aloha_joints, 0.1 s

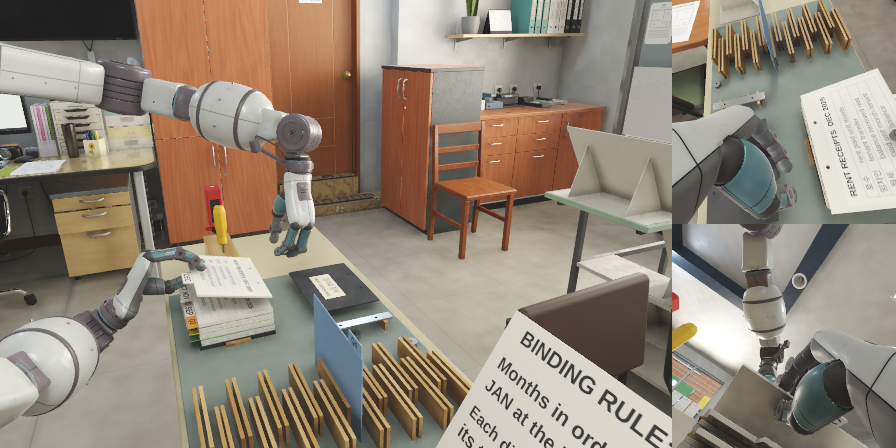R joints 45 -3 -106 76 -88 -87 111, 466 361 907, 94 34 -9, 7 7 100, 0, tips 21 49 153, 34 68 154, 9 67 154. L joints 77 58 -80 79 93 -78 -32, 637 441 931, -43 29 -86, -47 73 49, 18, tips 21 -39 153, 30 -77 154, 6 -77 155. Torso joints 559. Base. Camera 751 -590 1351, 2 94 -34, 100 -2 -2
[1.339, 1.008, -1.401, 1.380, 1.617, -1.354, -0.562, 0.15, 0.021, -0.039, 0.153, 0.030, -0.077, 0.154, 0.006, -0.077, 0.155, 0.788, -0.051, -1.856, 1.327, -1.531, -1.524, 1.929, 0.00, 0.021, 0.049, 0.153, 0.034, 0.068, 0.154, 0.009, 0.067, 0.154, 0.559, 0.000, 0.000, 0.000]

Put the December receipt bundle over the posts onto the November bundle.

[1.337, 1.007, -1.402, 1.378, 1.617, -1.353, -0.562, 0.15, 0.021, -0.038, 0.153, 0.030, -0.077, 0.154, 0.006, -0.078, 0.154, 0.759, -0.045, -1.828, 1.309, -1.580, -1.497, 1.947, 0.00, 0.023, 0.073, 0.143, 0.031, 0.057, 0.150, 0.008, 0.054, 0.148, 0.559, 0.000, 0.000, 0.000]
